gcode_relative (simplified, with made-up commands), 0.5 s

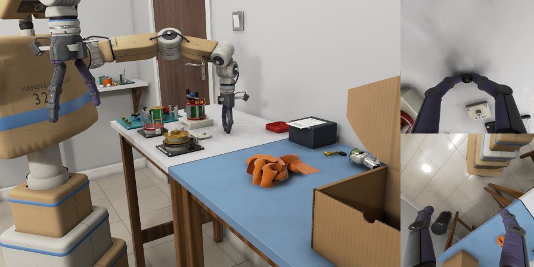R 335 -234 1083, 0 0 -100, 0 100 0, 126, tips 0 -74 146, 0 74 147. L 486 466 836, -3 -1 -100, 49 -87 0, 16, tips 0 16 146, 0 -16 146. Base. Camera 822 -867 1236, -31 91 -29, 95 30 -5

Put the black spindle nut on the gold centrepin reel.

T1 G91 G1 X0.0 Y0.3 Z0.1
T2 G91 G1 X-2.5 Y-0.4 Z7.2 A8.7 B-14.6 C-0.9 S0.8
